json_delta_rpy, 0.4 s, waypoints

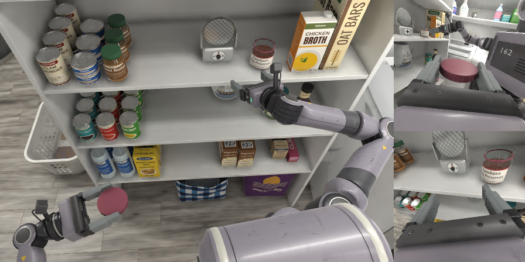R 443 -474 1233, 84 -43 -34, -45 -89 2, 94. L 472 60 1184, -42 -89 14, -90 43 0, 75. Camera 99 144 1895, 41 -44 -80, -75 -67 -1

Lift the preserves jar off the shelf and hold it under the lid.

{"right": {"position": {"x": 4.3, "y": -117.0, "z": -16.1}, "rotation": {"roll": -2.4, "pitch": -9.4, "yaw": -12.6}}, "left": {"position": {"x": 0.0, "y": -0.4, "z": -0.1}, "grip": 0.69}}
